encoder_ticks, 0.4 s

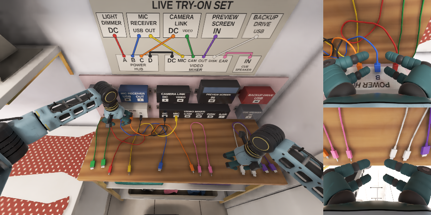R joints -10 57 -10 124 52 -92 124, 336 -315 76, -2 0 -100, -1 -100 0, 24, tips 19 -20 109, 19 21 109, -19 20 109, -19 -21 109. L joints 63 40 -76 84 67 -80 -50, 534 209 97, 7 0 -100, 4 100 0, 28, tips 19 22 109, 19 -23 109, -19 -22 109, -19 23 109. Torso joints 833. Base. Head 0 49. Camera 133 -1 670, 66 0 -75, 0 -100 0
1930,2700,1931,3462,2638,997,3462,24,19,-20,109,19,21,109,-19,20,109,-19,-21,109,2761,2508,1180,3007,2810,1136,1483,28,19,22,109,19,-23,109,-19,-22,109,-19,23,109,833,0,0,2048,2049,2601

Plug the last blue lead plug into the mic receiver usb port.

1932,2699,1929,3460,2638,996,3461,25,19,-20,109,19,21,109,-19,20,109,-19,-21,109,2672,2662,1193,3341,2678,1137,1918,28,19,23,109,19,-22,109,-19,-23,109,-19,23,110,833,0,0,2048,2049,2601
